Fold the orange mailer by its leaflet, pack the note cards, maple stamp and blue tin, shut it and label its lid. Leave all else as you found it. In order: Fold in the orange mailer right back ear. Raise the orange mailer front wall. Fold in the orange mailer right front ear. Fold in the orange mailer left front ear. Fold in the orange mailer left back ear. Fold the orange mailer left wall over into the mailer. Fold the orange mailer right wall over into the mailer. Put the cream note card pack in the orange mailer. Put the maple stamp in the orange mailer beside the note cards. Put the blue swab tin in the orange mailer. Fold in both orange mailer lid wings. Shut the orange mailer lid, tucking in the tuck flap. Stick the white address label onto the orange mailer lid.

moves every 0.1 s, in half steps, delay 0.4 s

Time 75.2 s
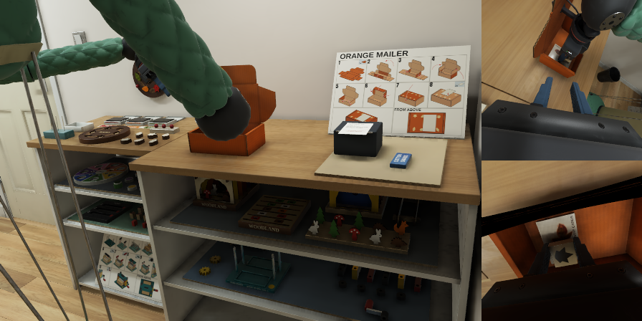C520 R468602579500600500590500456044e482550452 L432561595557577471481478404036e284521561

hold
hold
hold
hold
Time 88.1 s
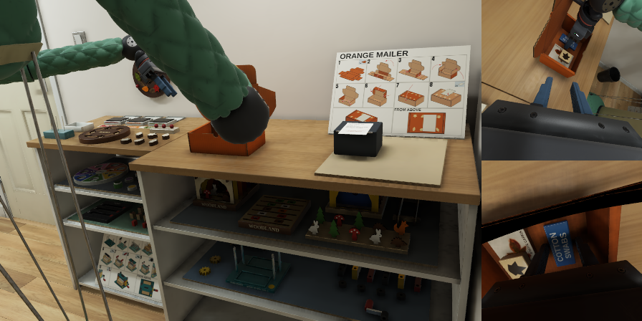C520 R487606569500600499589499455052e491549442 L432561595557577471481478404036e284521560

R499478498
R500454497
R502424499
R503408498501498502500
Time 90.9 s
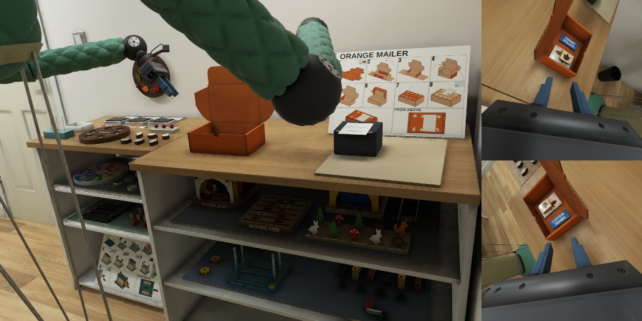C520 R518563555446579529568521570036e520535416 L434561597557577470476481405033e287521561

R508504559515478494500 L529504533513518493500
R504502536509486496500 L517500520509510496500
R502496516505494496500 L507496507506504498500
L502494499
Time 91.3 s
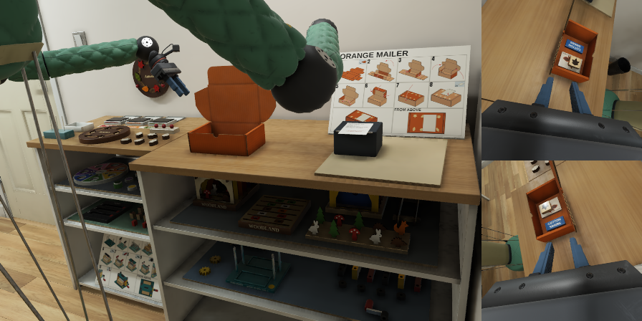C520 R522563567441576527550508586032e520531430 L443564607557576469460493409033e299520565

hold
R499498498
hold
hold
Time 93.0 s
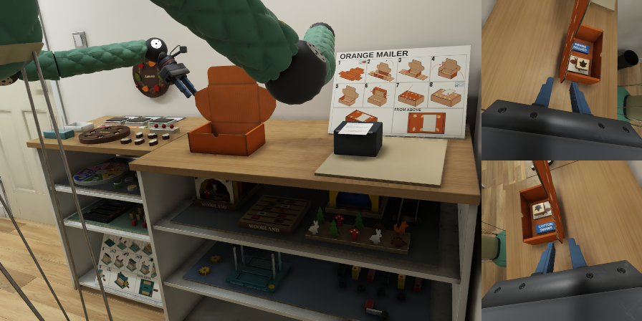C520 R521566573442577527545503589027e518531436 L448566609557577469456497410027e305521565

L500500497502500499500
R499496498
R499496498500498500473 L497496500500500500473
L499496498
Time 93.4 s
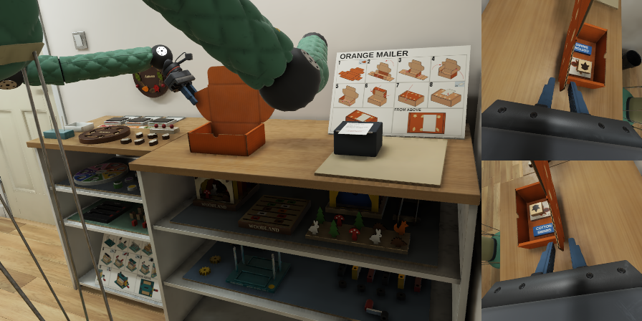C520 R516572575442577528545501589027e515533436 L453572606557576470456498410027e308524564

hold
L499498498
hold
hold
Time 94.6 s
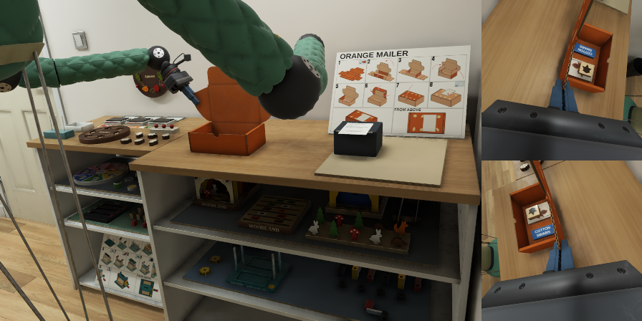C520 R515572573449577538559500581002e514538428 L452572604562576482472500404002e302526561

R487500489504538499500 L500500483502462499500
R485498489504536499500 L502500482502462499500
R485498489504536499500 L502500482500462497500
R484500492504538499500 L503500480502462496500
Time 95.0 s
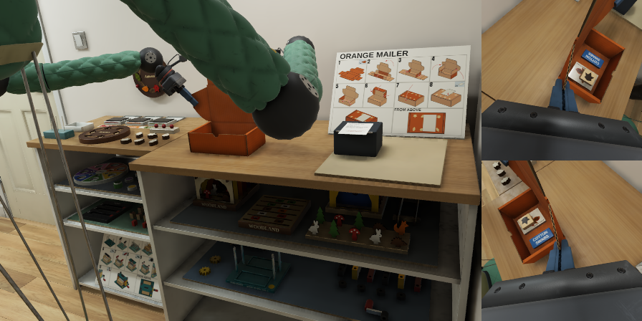C520 R513573570462576552580498560002e510543417 L451572601565576501500502400002e296530556

R484500494504536499500 L504500482503464498500
R484500494503536500500 L506500484500464497500
R482500496503536500500 L506500484500464497500
R482502496506538501500 L506500484502464496500
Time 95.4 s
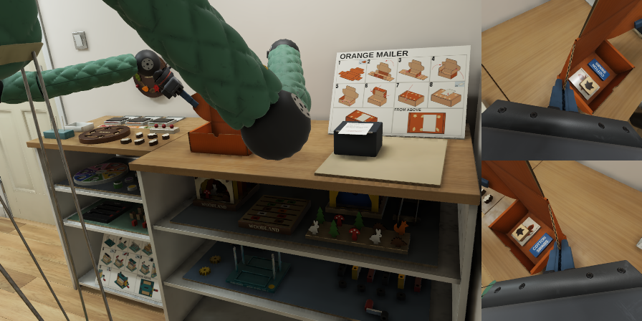C520 R510573568479575563593496536002e504550409 L451573597563574522529503404002e295538548

R480502497507536500500 L507502485504464495500
R480502497507534500500 L508502484504464495500
R480502497507536500500 L508502484504464492500e547540449
R480502497510536500500 L508504484506466491500
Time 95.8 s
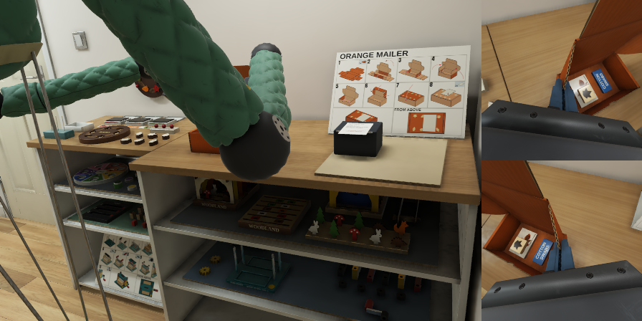C520 R507573567495573568599496511002e497555407 L452573595557573537551504414002e299546541

R482504498513534501500 L508504484507466490500
R482506498514532499500 L508506484507466490500
R480506497516532498500 L507506483509466489500
R479508495520532498500 L507508483514468485500
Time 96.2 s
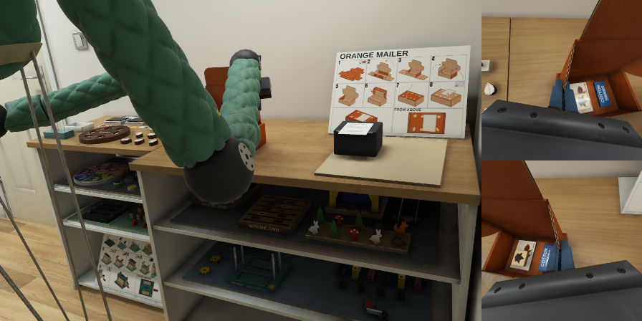C520 R503574567517568571598497479002e476566406 L454574591547568557575503434002e309558525

R482510496524526495500 L506512484517474483500e529524445
R485514493527518493500 L499516486522482482500
R487518492530512491500 L497518485524488482500
R491520487529504486500 L493520487528496485500
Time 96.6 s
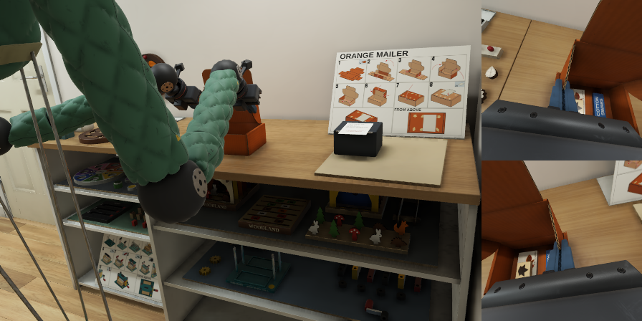C520 R500575566534561572591499458002e460571406 L456575588537561571589501454002e316564514

R495520486530496481500 L492520489532504487500
R498520487528492480500 L490522490533510491500e469502491
R499518488523492481500 L491518491527508493500e473500497
R498510494512496489500 L495510496516504496500
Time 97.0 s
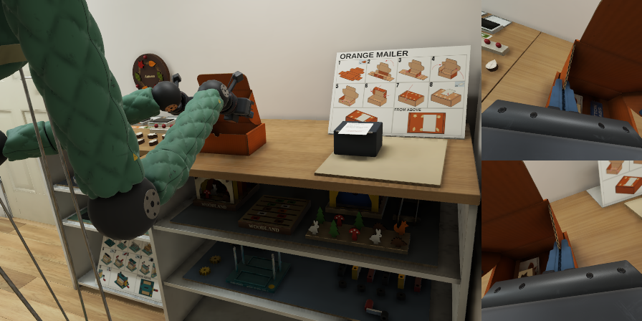C520 R497579564546541579585504447002e437576401 L456579585534540585593495464002e318570499

R500502497505498496500
L499498498
hold
hold
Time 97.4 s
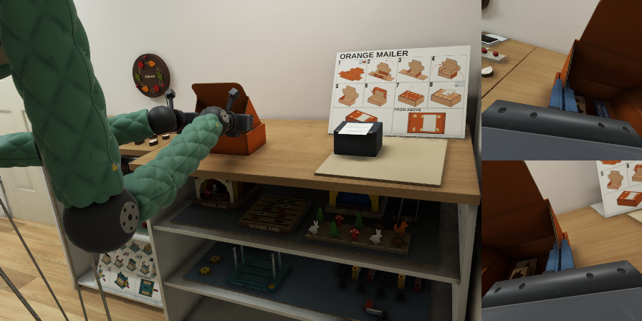C520 R497583562545522586588502453002e433576396 L454583584541522589591497459002e312570498

hold
R489492481500502500522
R479488461500500500525
R471478447496496501500 L497500500501500502500
R479474444489492498507
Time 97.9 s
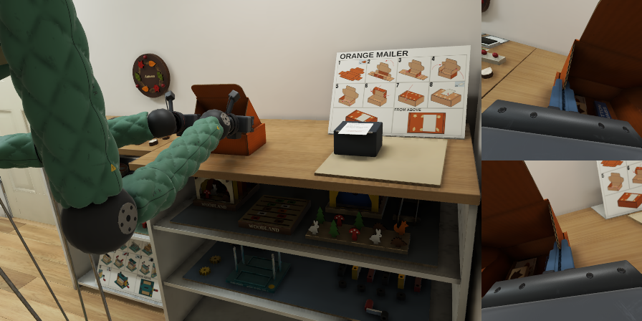C520 R497583562545521587589502454002e432576395 L454583584541521589591498458002e311570497

R500470458482486496500e595486451
R516468481475480496500e638478472
R524468492471478494500e670466486
R524470492471478494503e675454493 L500498500
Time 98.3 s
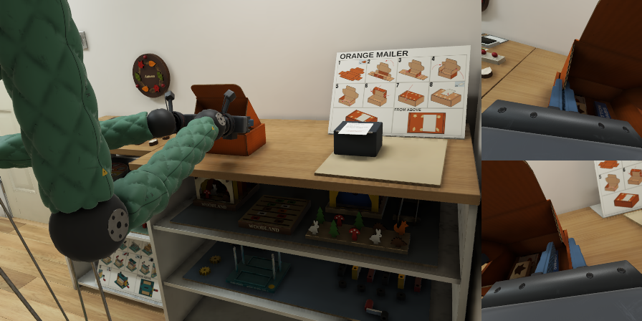C520 R493580554544523587589500454028e434575384 L454583584542521588591498458002e311570498

R526464491470476492500e670442500
R523466491470476492500e655436509
R522466489469478495500e642432516
R522464489469478495504
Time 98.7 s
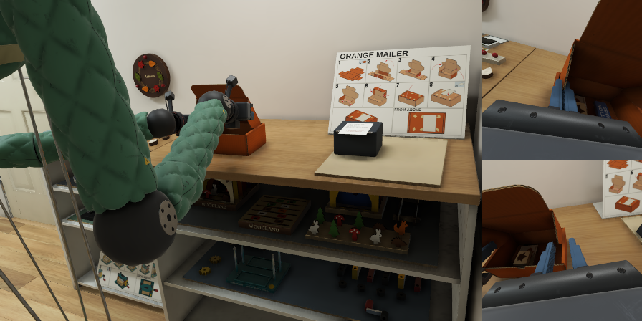C520 R496574550534538586594489468031e466569378 L454583584542521589591498458002e311570498

R520464493471476494500
R518468497471476494500
R514470502471476494500
R509470506473474493505
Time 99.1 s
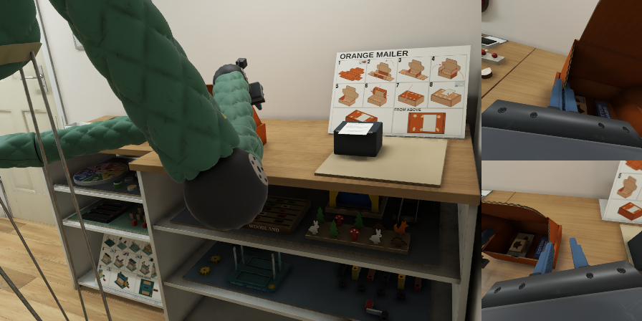C520 R501569548523553581597480485031e489559379 L455583584542521589591498458002e311570498

R505472511473474493500
R502474513473472493503
R499476516475472493500
R497476520476472495503
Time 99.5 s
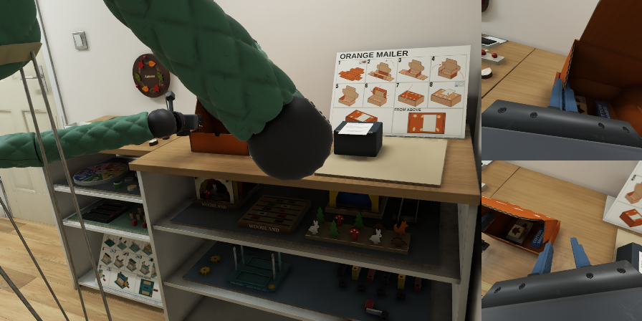C520 R505562547513569571597475507035e511544384 L455583584542521589591498458002e311570498

R494478522476474495500
R493478525475472493503
R492480526475470493500
R492480526476470495504
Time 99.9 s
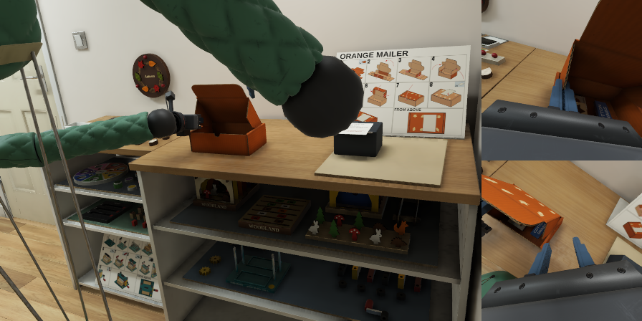C520 R507557550504582558591473532043e523534396 L455583584542521589591498458002e311570498

R490480524476472495500
R487480527477472492503
R479482530477472492500
R469486532477474492500
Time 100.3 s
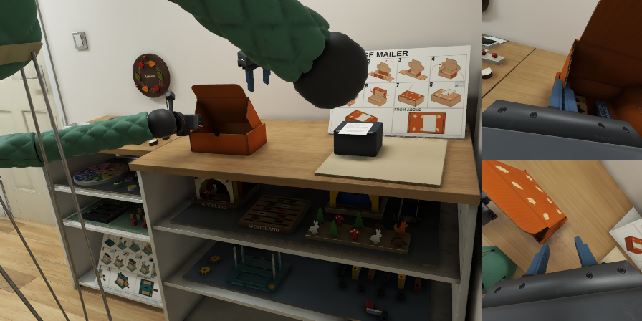C520 R506553556496592540579478558053e529525414 L455583584542521589591498458002e311570498

R450494536477476492500
R432502542477476492503
R423508543480478492500
R422508539484482492500
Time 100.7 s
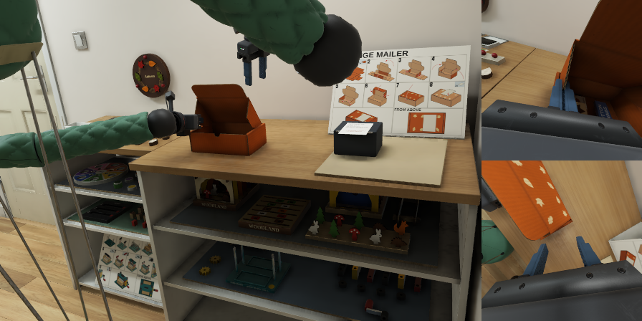C520 R503550563494597522564486576056e530519431 L455583584542521589591498458002e311570497

R438506530488488494500
R458502518492492496500
R479500508496496498500
hold
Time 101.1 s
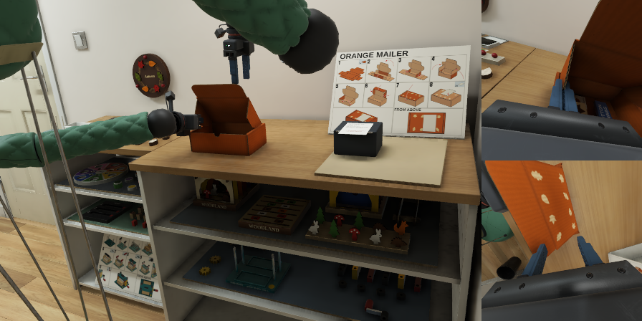C520 R491551571497600507550495586059e524517446 L455583584542521589591498458002e311570497

R499496498500500500500
R498496497
hold
hold
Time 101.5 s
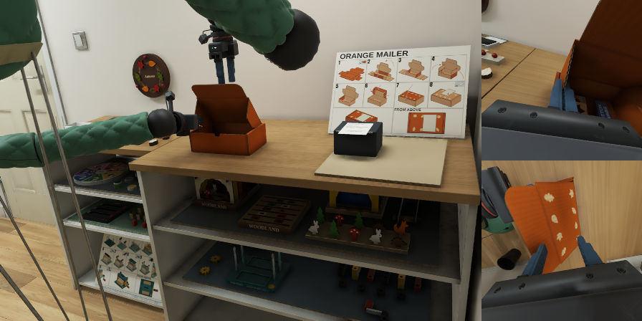C520 R481553576500600500544500590059e519517456 L455583584542521588591498458002e311570497

hold
R496496498
hold
hold
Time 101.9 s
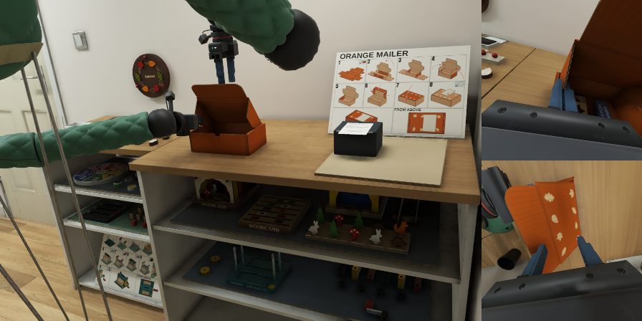C520 R481553575500600500544500590059e519517456 L454583584542521589591498458002e311570497

hold
R492508486
R486520473
R485530472
R487536475
R488544477
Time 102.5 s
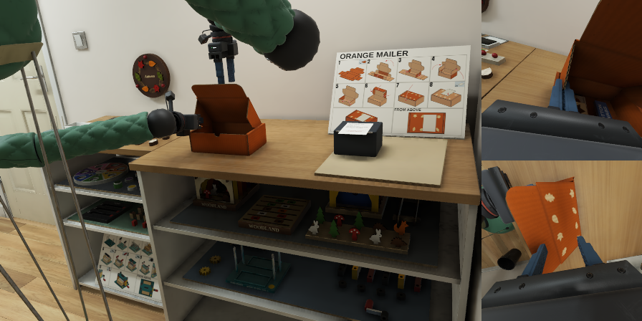C520 R481553575500600500544500590059e519517456 L455583584542521589591498458002e311570497

R490548483
R496548495
R502544506502500499484
R504534512511500495500
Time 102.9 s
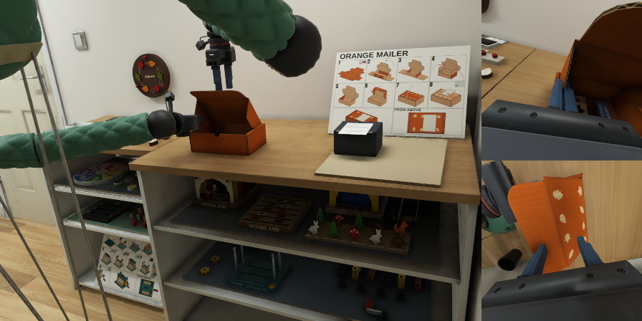C520 R478560570500600500544500590059e519521451 L454583584542520589591498458002e310570497

R504522512522498489476
R505512511527498486500
R502510506527500486500 L499496498500498500516
R501508504517500493497
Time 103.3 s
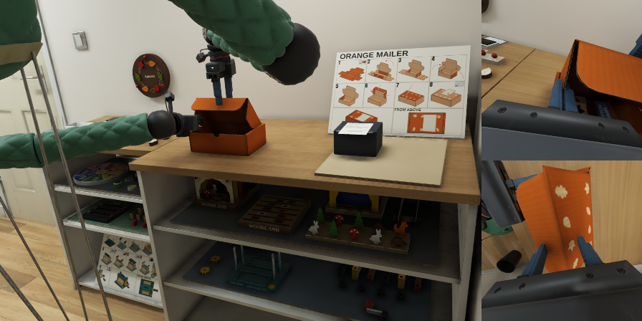C520 R478569570500600501545499590059e518524449 L454583584542520588590498457002e310570497

hold
R498504501
L496498498
L489494481
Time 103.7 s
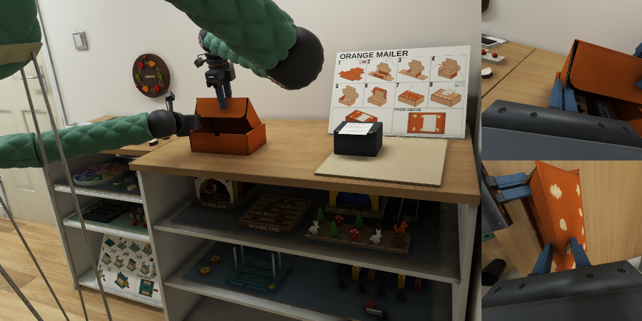C520 R479571572510598519543478588034e519525443 L454583584541520589591498458002e311570497

L479488461500500500503
L462480441
L445472434500500500507e444502474
R497500500502500499503 L426468459
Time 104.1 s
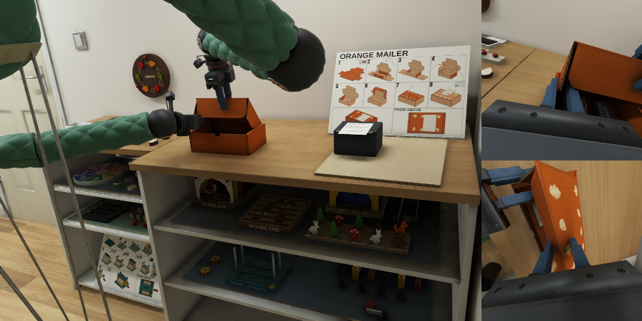C520 R479571572510598520543478588033e519525443 L454583583541520589591498458018e310570496

R497500500503500498500 L418466492
R495510494511500492500 L431472508
R493518487523500488500 L453482507
R492526481531500485497 L478488504
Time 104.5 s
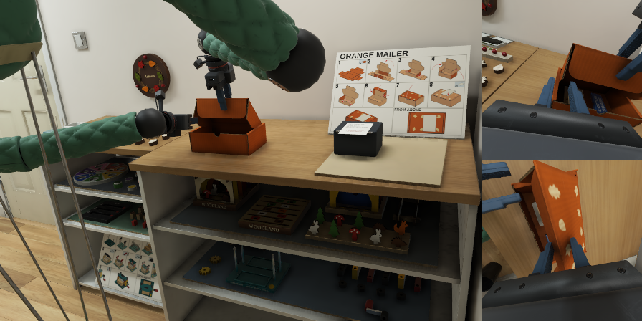C520 R479571572509598520543478588033e519526443 L445578571541521589591498458028e298571490

R492530481534500483500 L493494500500500500503
R490532483536500481500
R492530486534500483500
R493530487531500485500 L499498498
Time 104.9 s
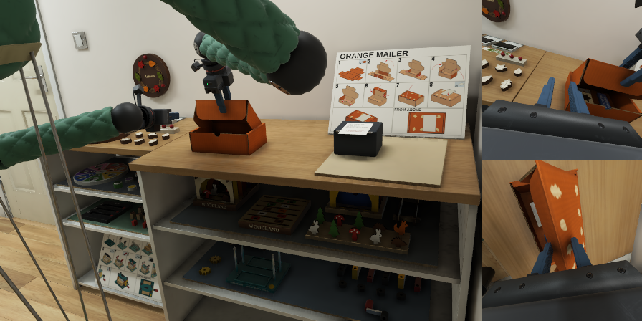C520 R478574570515594531541465584037e520529435 L433574572541521589591498458028e288568490

R495526489523500488507
R492518486503500498500
R490512483484500509510
R490506483473500514500
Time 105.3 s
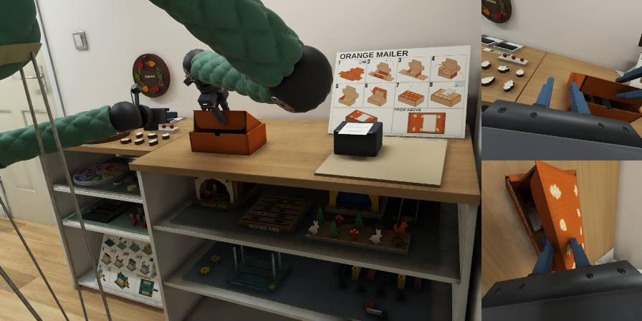C520 R477579567526582551536443574035e519533426 L432573572541521589591498458031e288568490

R490506480469500515504
R489508481469500515500
R491508484469500515500
R492508489467500516500
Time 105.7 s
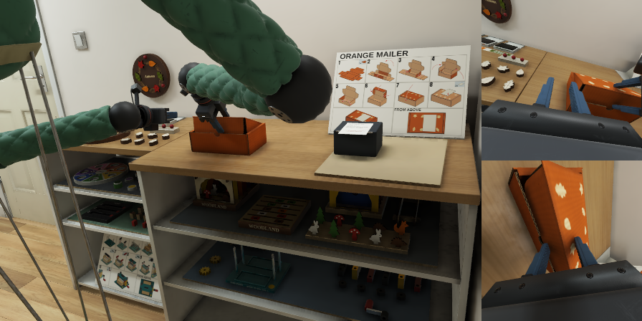C520 R475584564526581553536441573049e518535423 L432573572541521589591498458031e288568490

R494508492467500516500
R495510494469500515500
R495512494469500515503
R496510495471500514500
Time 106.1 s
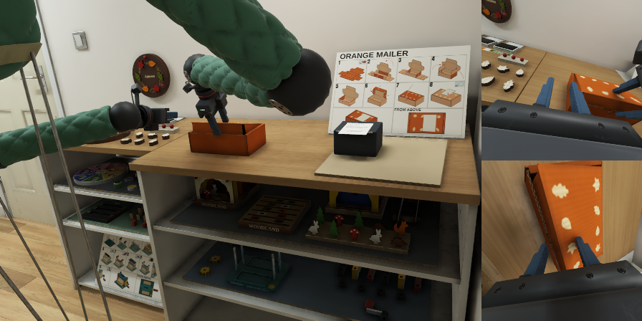C520 R474586560516593532542464584054e518533429 L433573572541521589591498458031e288568490

R498510497474500512500
R499506498485500506500
hold
hold
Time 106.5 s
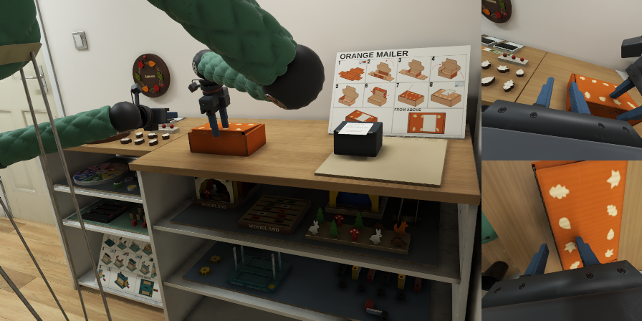C520 R473588559506599512544486589054e517532435 L432574572541521589591498458031e288568490

hold
hold
hold
R500500500 L498498497
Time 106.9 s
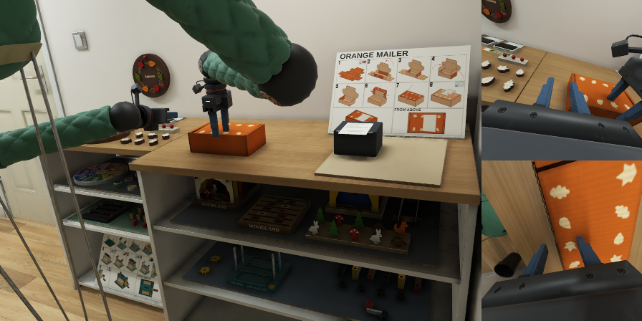C520 R473590559500600500544500590057e515532440 L432574572541521589591498458031e288568490

hold
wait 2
R505480496
R513460493
R533444484502500499500 L497496500
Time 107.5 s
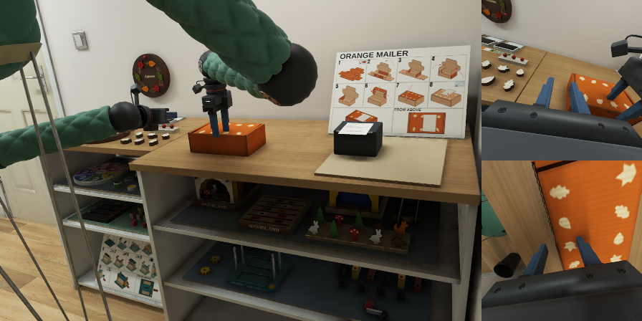C520 R473590559501600500544499590057e515532440 L432573572541521589591498458031e288568490

R553440471506500498500
R576454462508500497500
R587476457509500496497
R595486454511502495500
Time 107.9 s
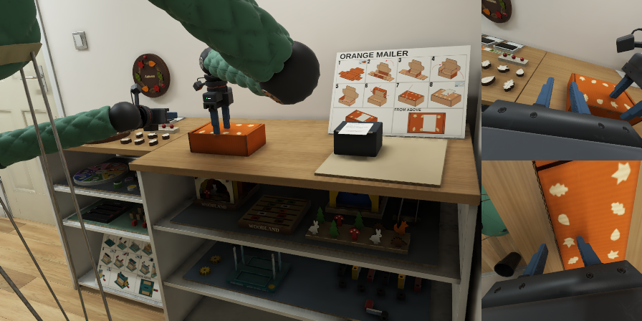C520 R475585559501600500544499590057e518529438 L432574572541521589591498458031e288568490

R594486457511502495500
R594486457511502495500
R593486455513502493500
R593486455511500492500
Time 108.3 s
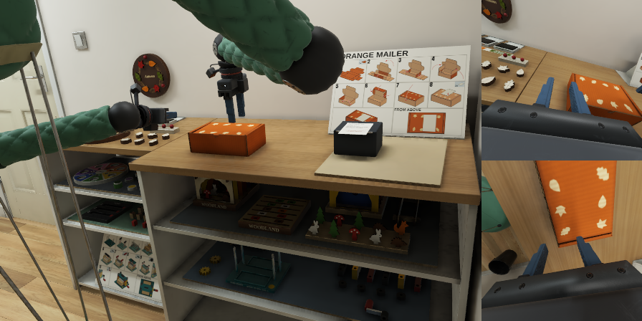C520 R492577550503600507544492589057e529523424 L432573572541521589591498458031e288568490

R593484455510500493500
R592484456511502495500
R593486455511502495497
R594486457511502495500
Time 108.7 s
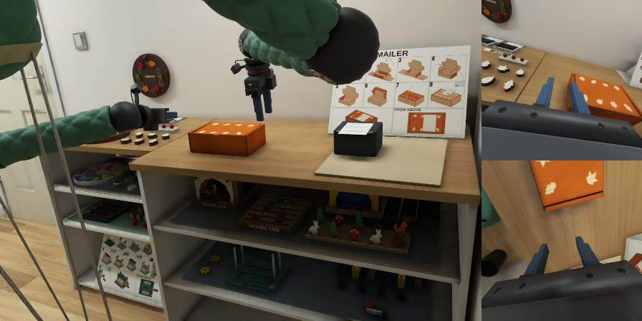C520 R514575541508598515545483588054e537516407 L432573572541521589591498458031e288568490

R592486456511502495500
R592486456513502493500
R592486456511500492500
R587494457508500494500
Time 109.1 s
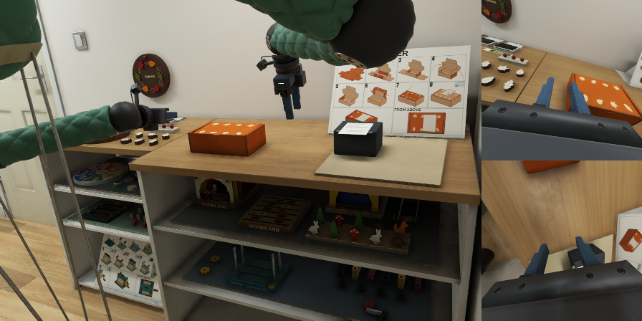C520 R532572532512597522545475586054e541510395 L432573572541521589591498458031e288568490

R579502463506502495500
R559510470
R536510479502500499500
R516504491
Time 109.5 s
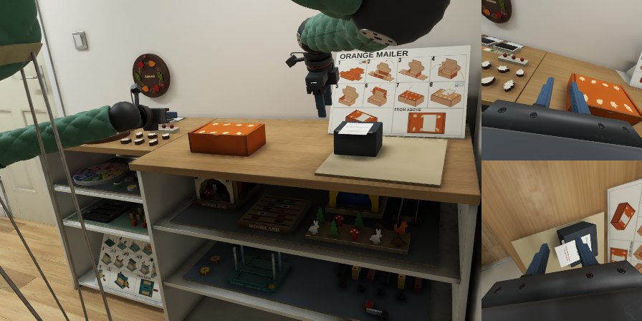C520 R555570522517594531544465583051e545500378 L432573572541521589591498458031e288568490

hold
R497496500
hold
hold
